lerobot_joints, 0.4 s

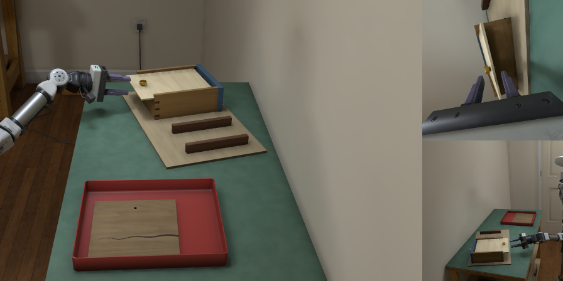R joints -74 17 54 103 115 50 -43, 836 136 95, 92 -35 -19, -18 7 -98, 38. Torso joints 667. Base. Camera -182 -1336 865, 61 63 -48, 73 -68 4
{"j1.pos": -73.9, "j2.pos": 17.1, "j3.pos": 53.5, "j4.pos": 103.3, "j5.pos": 114.6, "j6.pos": 49.6, "j7.pos": -43.4, "grip.pos": 35, "t1.pos": 666.6, "forward.pos": 0.0, "left.pos": 0.0, "turn_left.pos": 0.0}

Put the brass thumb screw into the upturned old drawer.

{"j1.pos": -68.7, "j2.pos": 29.3, "j3.pos": 53.9, "j4.pos": 106.5, "j5.pos": 129.3, "j6.pos": 65.3, "j7.pos": -67.0, "grip.pos": 35, "t1.pos": 666.6, "forward.pos": 0.0, "left.pos": 0.0, "turn_left.pos": 0.0}
